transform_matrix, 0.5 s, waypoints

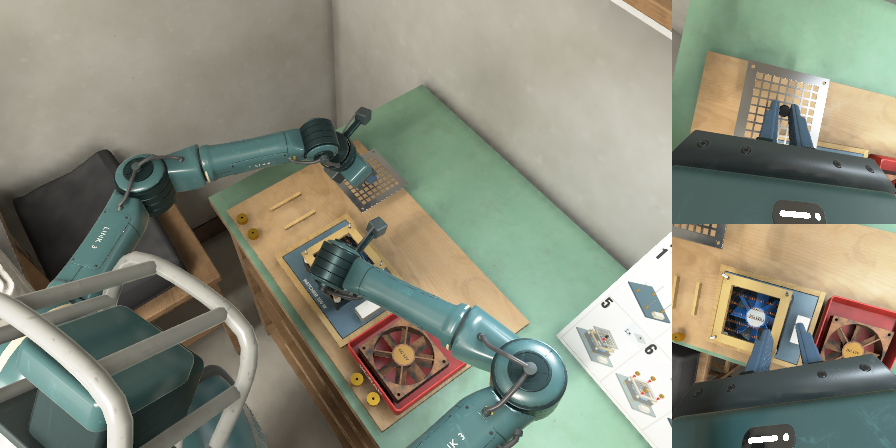R 458 -45 937, 42 3 -91, 6 -100 0, 33. L 673 60 928, 47 -22 -86, -42 -91 0, 14. Base. Camera 39 -272 1854, 45 30 -84, 51 -86 -3
right matrix: 0.903 0.061 0.424 0.458 0.055 -0.998 0.026 -0.045 0.425 0.000 -0.905 0.937; gripper: 0.033
left matrix: 0.779 -0.418 0.467 0.673 -0.358 -0.908 -0.217 0.060 0.515 0.002 -0.857 0.928; gripper: 0.014
base: 0.000 0.000 0.000

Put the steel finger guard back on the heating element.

right matrix: 0.505 0.850 0.149 0.407 0.816 -0.527 0.236 -0.067 0.279 0.002 -0.960 0.936
left matrix: 0.781 -0.420 0.462 0.549 -0.359 -0.908 -0.217 0.041 0.510 0.004 -0.860 0.938; gripper: 0.000
